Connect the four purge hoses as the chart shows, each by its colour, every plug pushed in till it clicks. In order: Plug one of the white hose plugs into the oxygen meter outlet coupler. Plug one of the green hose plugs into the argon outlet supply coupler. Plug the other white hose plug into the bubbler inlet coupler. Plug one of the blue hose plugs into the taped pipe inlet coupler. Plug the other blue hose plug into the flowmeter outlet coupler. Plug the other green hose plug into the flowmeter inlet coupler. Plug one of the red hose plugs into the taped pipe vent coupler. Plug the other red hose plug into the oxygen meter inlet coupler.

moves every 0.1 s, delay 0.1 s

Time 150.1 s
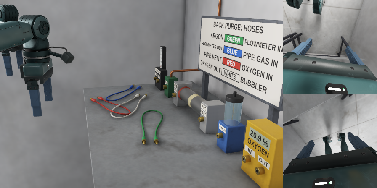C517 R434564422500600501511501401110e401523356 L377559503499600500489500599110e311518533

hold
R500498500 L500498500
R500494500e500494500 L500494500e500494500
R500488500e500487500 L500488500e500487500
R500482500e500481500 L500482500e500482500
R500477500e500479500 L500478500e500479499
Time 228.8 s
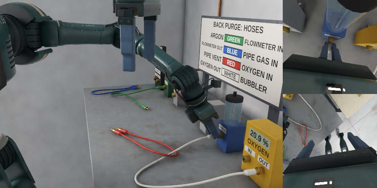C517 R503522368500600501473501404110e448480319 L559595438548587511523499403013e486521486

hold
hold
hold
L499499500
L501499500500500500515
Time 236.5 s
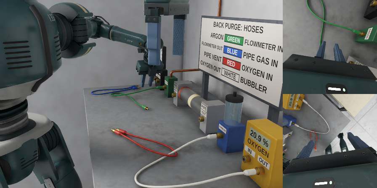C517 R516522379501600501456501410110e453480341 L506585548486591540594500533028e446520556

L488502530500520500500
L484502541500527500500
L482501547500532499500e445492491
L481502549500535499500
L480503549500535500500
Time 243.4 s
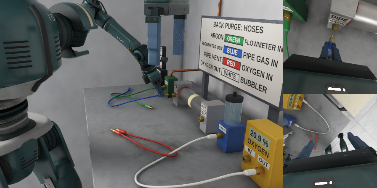C517 R516522379501600501456501410110e453480341 L523596540540591510524500403012e444501555

hold
hold
hold
hold
hold
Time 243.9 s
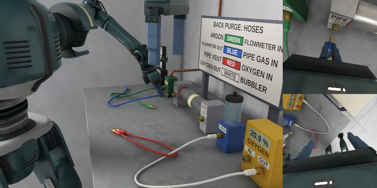C517 R516522379501600501456501410110e453480341 L523596540540591510524500403012e444501555

hold
hold
hold
hold
hold
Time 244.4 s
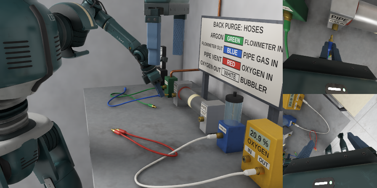C517 R516522379501600501456501410110e453480341 L523596540540591510524500403012e444501555

hold
hold
hold
hold
hold
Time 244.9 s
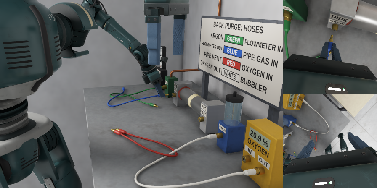C517 R516522379501600501456501410110e453480341 L523596540540591510524500403012e444501555

hold
hold
hold
hold
hold
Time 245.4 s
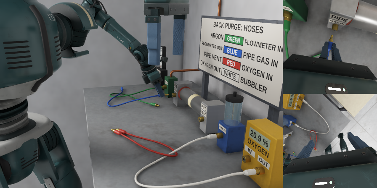C517 R516522379501600501456501410110e453480341 L523596540540591510524500403012e444501555

hold
hold
hold
hold
hold
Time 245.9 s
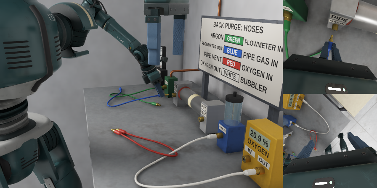C517 R516522379501600501456501410110e453480341 L523596540540591510524500403012e444501555

hold
hold
hold
L503500500
L506501499500500501500
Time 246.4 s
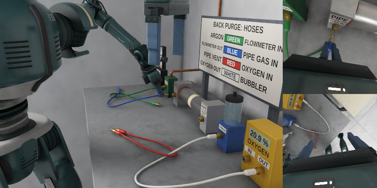C517 R516522379501600501456501410110e453480341 L523596540540591510524500403012e444501555

L508501499
L508501500
L508500501
L507500501
L507500502
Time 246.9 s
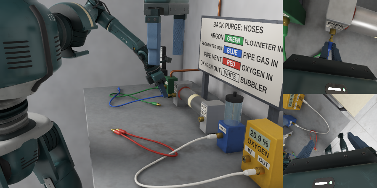C517 R516522379501600501456501410110e453480341 L528596540539591510524500403012e447502555

L508500502
L510500502
L512500503
L513500503
L515499503501501498500
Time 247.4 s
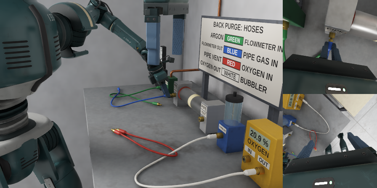C517 R516522379501600501456501410110e453480341 L530596540538592509524500403012e450503555

L517499504
L517499504
hold
L514499503
hold
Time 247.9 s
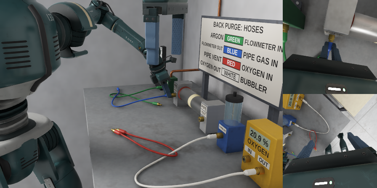C517 R516522379501600501456501410110e453480341 L531596541536593510524501403012e452503555

L513499503
L510499502
L506499501
L502499500
L498499499
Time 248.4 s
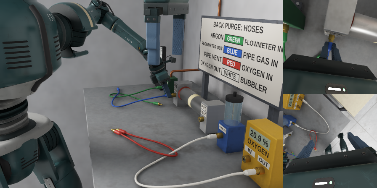C517 R516522379501600501456501410110e453480341 L531596541538592510523501403012e451503555

L498499498
L498499498
hold
hold
hold
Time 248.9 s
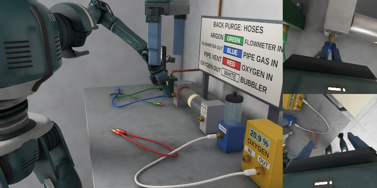C517 R516522379501600501456501410110e453480341 L531596541540591510523501403012e450503555

hold
hold
hold
hold
hold
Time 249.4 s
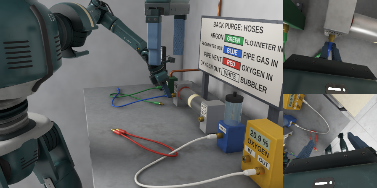C517 R516522379501600501456501410110e453480341 L531596541540591510523501403012e450503555

hold
hold
L500499499
L502499500499500501516
hold
L501500500500500500500
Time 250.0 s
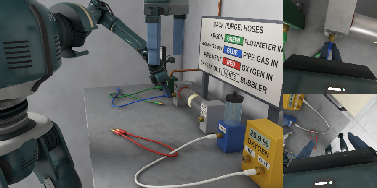C517 R516522379501600501456501410110e453480341 L532596541539591510524500403018e451503555

hold
L499499500
L498495499
L496490499
L491483500500499500500
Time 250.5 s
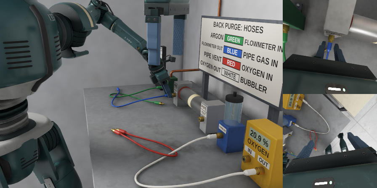C517 R516522379501600501456501410110e453480341 L532595541539591510524500403028e450502555

L485479503500496500500
L477482511500489500500e471492499
L470487521500481500500
L463495531500474500500
L458500538500469500500
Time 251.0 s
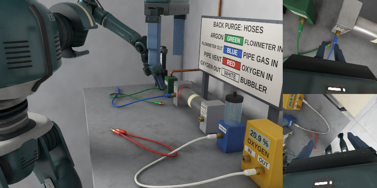C517 R516522379501600501456501410110e453480341 L522586545538591516539500408028e438498554

L455502541500466499500
L456502540500466499500e471499494
L455502540500466500500e474502494
L455502540500467500500
L455502539500467500500
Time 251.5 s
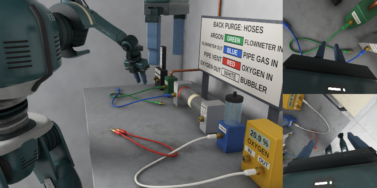C517 R516522379501600501456501410110e453480341 L498587566523591535584499446028e422496551

L455502538500467500500e494486493
L457502537500468500500e509474494
L462504534501470500500e519473496
L471510529501476500500e526481500
L482516522500483500500e523495504
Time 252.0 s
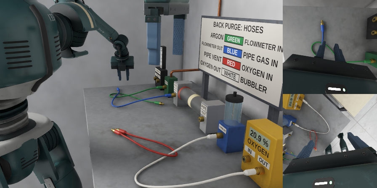C517 R516522379501600501456501410110e453480341 L475589586499591542600499504028e421488547

L491516514500489500500e514506506
L496514508500494501500
L498508504
L500503501
hold
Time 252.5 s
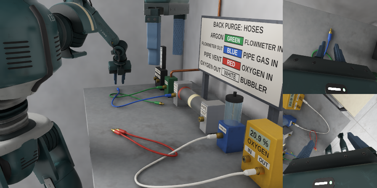C517 R516522379501600501456501410110e453480341 L469596593491591540597500523028e429489550

hold
hold
L499504504500499500500
L497509509
L496514513501498500500
L496518515501497500500
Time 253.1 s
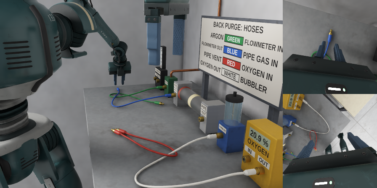C517 R516522379501600501456501410110e453480341 L469598595490591541597500523028e430490550

L496518512
L498515507
L499511504
L499508502
L500504501
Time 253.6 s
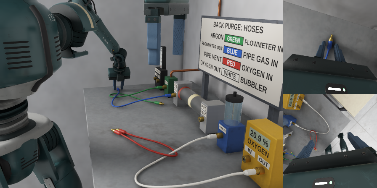C517 R516522379501600501456501410110e453480341 L467606600489591541597500526028e434496553

hold
L500500500500500500472
hold
hold
hold
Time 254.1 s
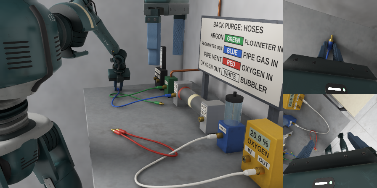C517 R516522379501600501456501410110e453480341 L467607600489591541597500526015e434497553

hold
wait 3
L500495500
L500489500
L501480500500501500500
L502474500500503500500
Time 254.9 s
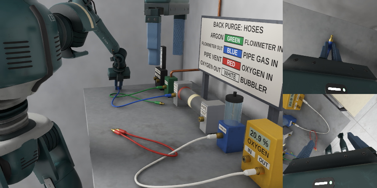C517 R516522379501600501456501410110e453480341 L467605600489591541597500526013e433495553

L505473500500509500500
L509476501500515500500e486487493
L513480501500521500500
L515483501500525500500
L516484500500527500500
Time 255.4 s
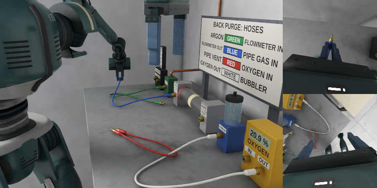C517 R516522379501600501456501410110e453480341 L471592600498591542600500505013e427488549

L518484500500528500500e501486494
L519489500500528500500e503491496
L521493500500528500500
L523497500500528500500
L523499499500528500500
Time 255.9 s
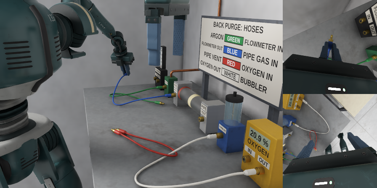C517 R516522379501600501456501410110e453481341 L481586600519591538590500455013e426484547

L523501499500528500500
L523501499500528500500
L523501498500529501500
L523502498500528501500
L522506499500524500500
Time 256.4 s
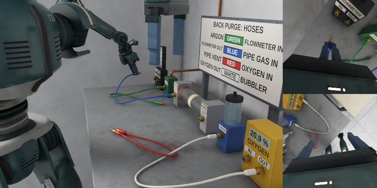C517 R516522379501600501456501410110e453481341 L493585600535591523556500417013e420498550

L521511501500519500500
L520518502500513500500
L519522503500509500500
L516518503501505500500
L511513502501503501500
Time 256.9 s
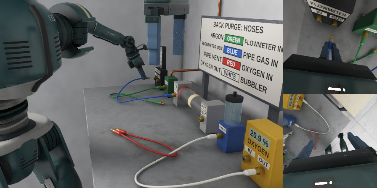C517 R516522379501600501456501410110e453481341 L505592601540591510527499404013e426512554

L505507501
L502502501
hold
hold
hold
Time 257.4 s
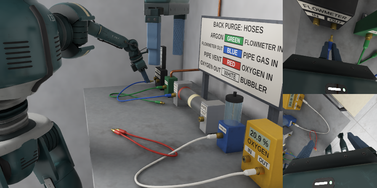C517 R516522379501600501456501410110e453481341 L508596602540591510524500403013e430515555

hold
hold
hold
hold
hold
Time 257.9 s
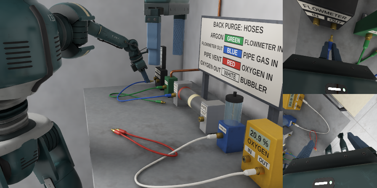C517 R516522379501600501456501410110e453481341 L508596602540591510525500403013e430515555

hold
hold
hold
hold
hold
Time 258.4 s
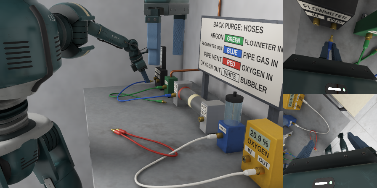C517 R516522379501600501456501410110e453481341 L508596602540591510525500403013e430514555

hold
hold
hold
hold
L503500500500501500500
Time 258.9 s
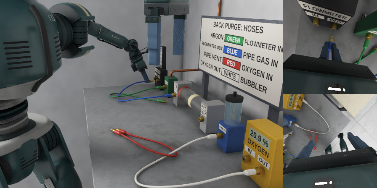C517 R516522379501600501456501410110e453481341 L508596602540591510525500403013e430514555

L506500501
L508500502500501499500
L508500503
L507500502
L507500501
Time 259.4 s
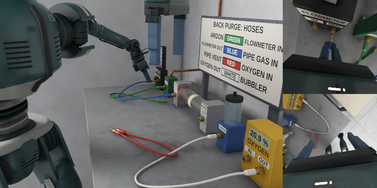C517 R516522379501600501456501410110e453481341 L511596603541591510523500403013e433516556

L507501501
L508500502
L510500502
L512500502
L513500502
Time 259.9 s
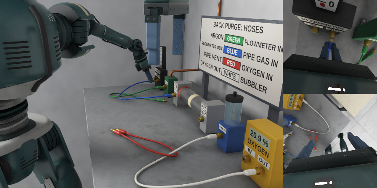C517 R516522379501600501456501410110e453481341 L514596604540591510523500403013e436517556

L515500503
L517500503500500498500
L516500503
hold
hold
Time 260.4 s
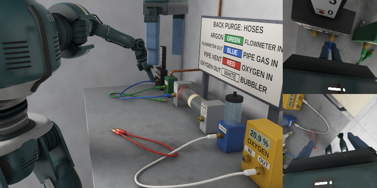C517 R516522379501600501456501410110e453481341 L516596604538592508523499403013e440517556

L515500502
L514500502
L511500501e499506500
L507500500
L503500499
L499500498
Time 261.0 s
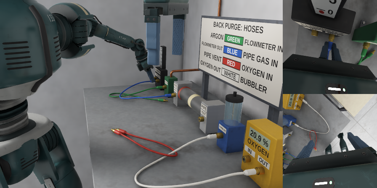C517 R516522379501600501456501410110e453481341 L516596604539592509523500403013e439518556

hold
hold
hold
L501499499
L503499499500501500516
hold
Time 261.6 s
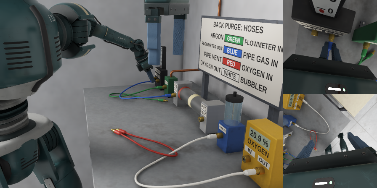C517 R516522379501600501456501410110e453481341 L516596604540591510524500403013e437518556

hold
hold
hold
L498496500
L496491499
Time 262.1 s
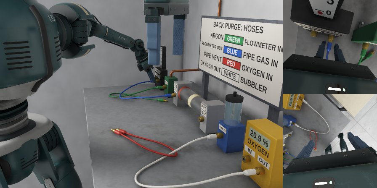C517 R516522379501600501456501410110e453481341 L516596604541591510523500403029e438518556

L493484497
L491479493500502500500
L492481483500506500500
L495487471500510500500
L500495458500514500500
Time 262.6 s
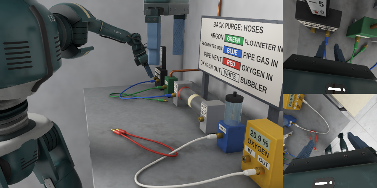C517 R516522379501600501456501410110e453481341 L513587598541591507517500402029e431512555

L503500449500517500500e485498497
L504502445499519499500e486501497
L504504446499519499500e492499498
L504506450500518500500e496500499
L505509454500517500500e503503501
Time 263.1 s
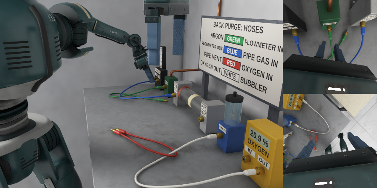C517 R516522379501600501456501410110e453481341 L514588571542591494485500401029e424509553

L507514466499514500500
L508518479499511500500
L507518489500508500500
L506514495500505500500
L503507499
